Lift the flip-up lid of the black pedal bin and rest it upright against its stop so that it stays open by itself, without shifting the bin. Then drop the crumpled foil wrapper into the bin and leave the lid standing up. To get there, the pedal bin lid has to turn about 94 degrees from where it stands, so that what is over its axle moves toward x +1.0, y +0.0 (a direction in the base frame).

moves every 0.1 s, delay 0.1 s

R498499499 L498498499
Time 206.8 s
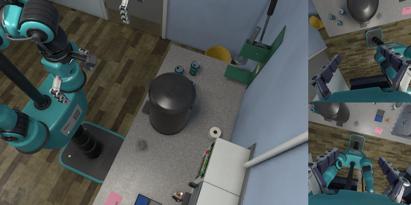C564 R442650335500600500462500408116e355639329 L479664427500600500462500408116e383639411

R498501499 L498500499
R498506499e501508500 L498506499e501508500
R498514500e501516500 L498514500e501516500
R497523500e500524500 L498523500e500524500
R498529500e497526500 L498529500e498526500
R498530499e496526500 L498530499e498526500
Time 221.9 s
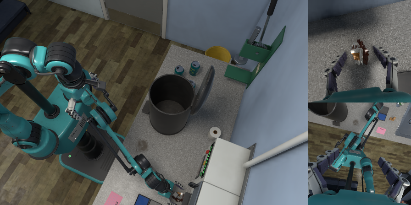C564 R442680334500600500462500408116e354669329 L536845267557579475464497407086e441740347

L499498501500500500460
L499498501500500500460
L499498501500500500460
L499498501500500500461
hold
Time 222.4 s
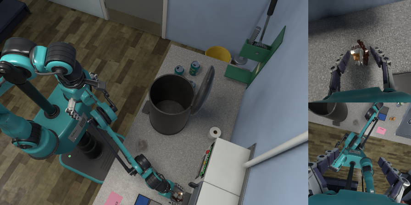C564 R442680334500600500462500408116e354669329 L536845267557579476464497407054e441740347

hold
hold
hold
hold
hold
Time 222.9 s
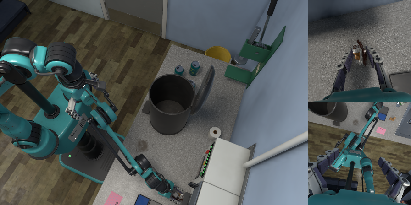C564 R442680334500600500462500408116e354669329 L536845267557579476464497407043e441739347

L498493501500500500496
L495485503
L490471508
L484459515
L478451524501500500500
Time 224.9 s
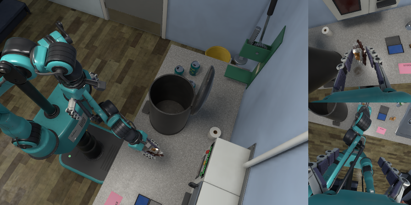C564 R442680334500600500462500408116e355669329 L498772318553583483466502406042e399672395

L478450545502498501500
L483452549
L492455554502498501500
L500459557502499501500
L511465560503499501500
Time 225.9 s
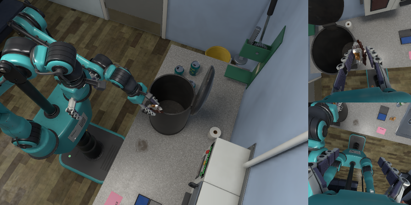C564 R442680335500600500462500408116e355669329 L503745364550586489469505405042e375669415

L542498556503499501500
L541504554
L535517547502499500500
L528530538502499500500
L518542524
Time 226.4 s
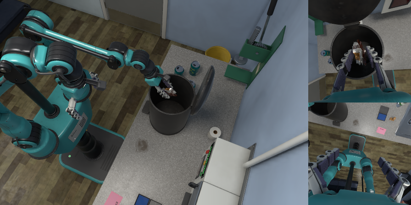C564 R442680335500600500462500408116e355669329 L519749386549587491470507405042e386669411

L509545513
L503538505
L499527501
L498514500
hold
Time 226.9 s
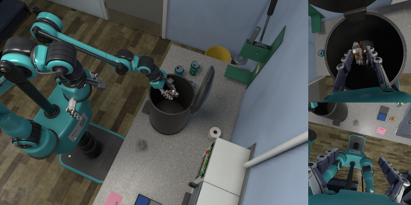C564 R442680335500600500462500408116e355669329 L522765389549587492470508405042e394670409

hold
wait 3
L498499499
L498499498
hold
hold
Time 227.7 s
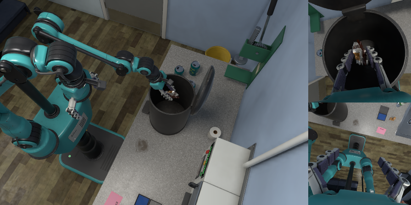C564 R442680335500600500462500408116e355669329 L521765389549587492470508405042e394670409

hold
L499498500500500500536
hold
hold
L498498500
hold
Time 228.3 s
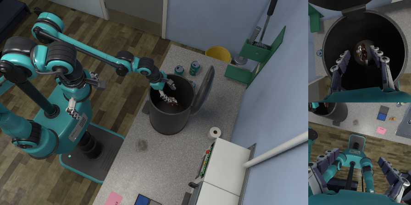C564 R442680335500600500462500408116e355669329 L522765389549587492470508405079e395670409

hold
L498497500
L496492500
L494485500
L488471501
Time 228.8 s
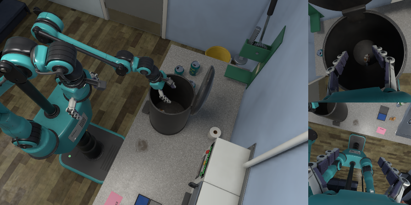C564 R442680335500600500462500408116e355669329 L521764389549587492470508405078e393669410

L483458502
L477446504
L475439504
L475439504
L478444503
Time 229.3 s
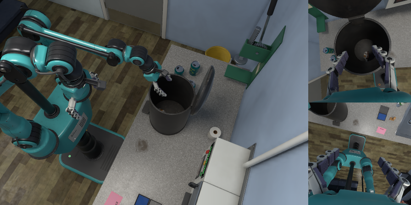C564 R442680335500600500462500408116e355669329 L511740391549587492470508405078e377669412

L483457502
L488470502
L493483501
hold
hold
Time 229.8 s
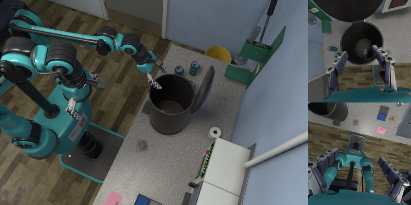C564 R442680335500600500462500408116e355669329 L508730391549587492470508405078e371670413

hold
hold
hold
hold
hold
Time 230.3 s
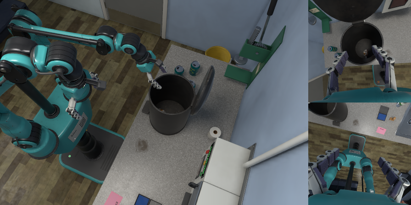C564 R442680335500600500462500408116e355669329 L508730391549587492470508405078e371670413

hold
hold
hold
hold
hold
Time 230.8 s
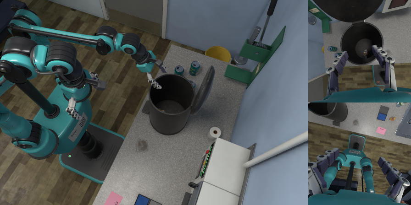C564 R442680335500600500462500408116e355669329 L508730391549587492470508405078e371670413

done
